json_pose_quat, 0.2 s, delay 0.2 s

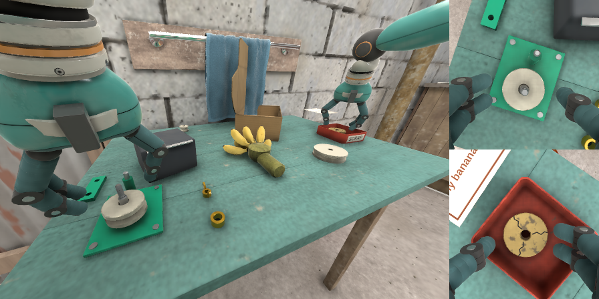R 588 -561 54, 24 -24 -94, -73 -69 -1, 59, tips 0 -39 145, 12 38 147, -12 38 147. L 379 74 74, 34 12 -93, 37 -93 1, 66, tips 0 42 146, 12 -41 147, -12 -41 146. Base. Head -15 26. Camera 186 -24 202, 87 -24 -43, -26 -97 0
{"right": {"position": [0.588, -0.561, 0.054], "rotation": [0.065, 0.905, -0.390, 0.158], "gripper": 0.059, "thumb": [0.000, -0.039, 0.145], "index": [0.012, 0.038, 0.147], "middle": [-0.012, 0.038, 0.147]}, "left": {"position": [0.379, 0.074, 0.074], "rotation": [0.030, -0.966, -0.184, -0.181], "gripper": 0.066, "thumb": [0.000, 0.042, 0.146], "index": [0.012, -0.041, 0.147], "middle": [-0.012, -0.041, 0.146]}, "base": [0.000, 0.000, 0.000], "head": [-0.264, 0.449]}

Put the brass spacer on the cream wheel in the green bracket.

{"right": {"position": [0.571, -0.536, 0.100], "rotation": [0.064, 0.905, -0.391, 0.158], "gripper": 0.060, "thumb": [0.000, -0.038, 0.145], "middle": [-0.012, 0.039, 0.147]}, "left": {"position": [0.379, 0.074, 0.106], "rotation": [0.031, -0.965, -0.185, -0.181], "thumb": [0.000, 0.043, 0.146], "middle": [-0.012, -0.040, 0.146]}, "head": [-0.267, 0.449]}
